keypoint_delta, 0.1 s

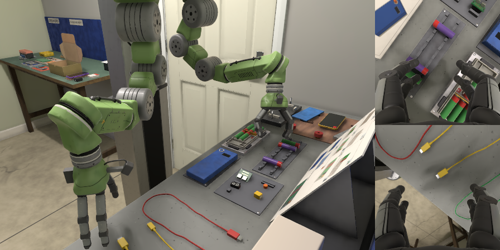R -211 454 473, 4 100 0, 10 0 -100, 126, tips 18 -74 147, 18 74 147, -18 74 147, -18 -74 147. L 298 471 878, -5 92 -38, -99 -1 11, 73, tips 18 45 147, 18 -45 147, -18 -45 147, -18 45 146. Base. Camera 537, -1 44 90, 100 3 0

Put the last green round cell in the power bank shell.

R500500500500500500500500500 L525501497484499520487499487i500500500m500501501r500500500
